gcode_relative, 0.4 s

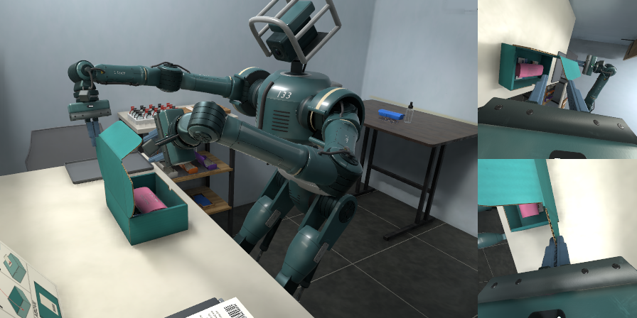R 634 -180 993, -3 31 -95, 100 0 -3, 2. L 582 171 1079, 22 -84 -49, 3 -50 87, 38. Base. Camera 848 943 1374, -50 -78 -37, -85 53 3

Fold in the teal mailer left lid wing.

T1 G91 G1 X0.0 Y0.0 Z0.0 A0.0 B0.0 C0.0 S0.1
T2 G91 G1 X17.6 Y10.1 Z-4.9 A27.3 B-16.5 C-31.9 S40.7
